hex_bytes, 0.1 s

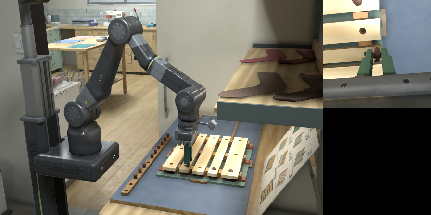R 85 592 1236, 0 100 0, -30 0 -95, 15. Base. Camera 685, -1 30 95, 100 2 0

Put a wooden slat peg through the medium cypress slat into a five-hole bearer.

8787B0808800800800FFF800800800
